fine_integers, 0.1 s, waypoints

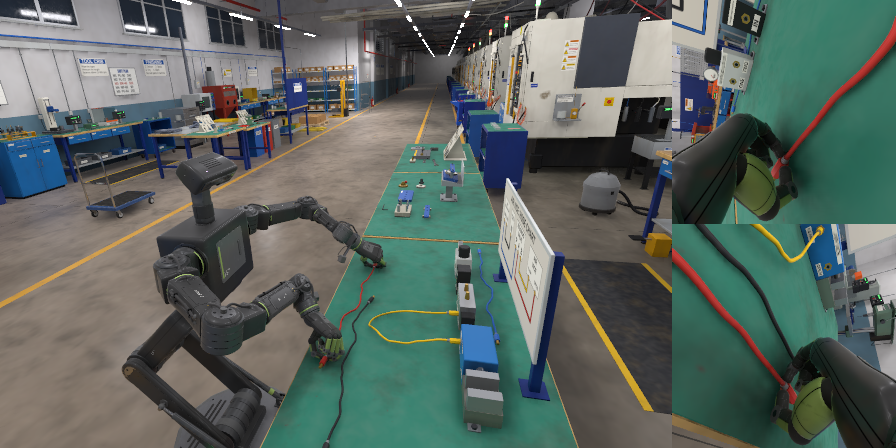R 472 -218 -1, -4 -50 -87, 100 -8 1, 2, tips 18 34 105, 18 59 107, 6 44 70, -10 40 63, -21 40 56. L 523 364 -1, 5 50 -87, -100 10 0, 2, tips 18 -34 105, 18 -59 107, 7 -43 69, -10 -40 62, -21 -40 56. Base. Camera 749 -1038 743, -25 90 -36, 97 25 -5
47238,-21798,-90,20119,18488,-5356,227,1787,3395,10543,1830,5877,10697,614,4368,7043,-992,4006,6284,-2127,3982,5624,52306,36388,-71,-18193,20111,4910,221,1795,-3390,10550,1825,-5881,10712,657,-4342,6930,-983,-3986,6170,-2071,-3961,5590,0,0,0

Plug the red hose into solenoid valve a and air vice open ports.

47173,-21781,281,20176,18410,-5376,25,1918,4498,9971,2042,4672,10074,612,4367,6823,-994,4007,6056,-2043,4059,5470,52271,36442,346,-18358,19981,4847,0,1868,-4551,9949,2035,-4685,10086,655,-4338,6748,-988,-3990,5961,-2077,-3960,5449,40,-3,-1
